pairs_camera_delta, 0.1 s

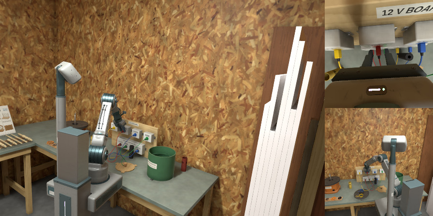R -357 201 2080, 20 78 59, 83 18 -52, 34. Base. Camera 892, 8 -97 -22

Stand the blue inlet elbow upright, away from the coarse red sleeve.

position x=+8 y=-23 z=-37 rotation rx=+0.1 ry=+0.0 rz=+0.0 | base forward=+0 left=+0 turn_left=+0.0
